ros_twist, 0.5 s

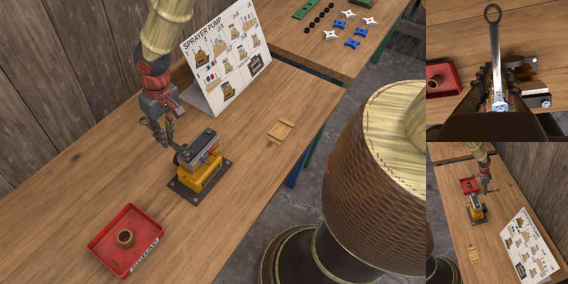R 654 5 185, 1 2 -100, -45 -89 -2, 17. Camera 354 503 902, 18 -58 -80, -96 -29 0

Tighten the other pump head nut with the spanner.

twist: {linear: {x: -0.011, y: -0.017, z: -0.002}, angular: {x: 0.02, y: 0.00, z: -0.23}}
gripper: {position: 0.000}
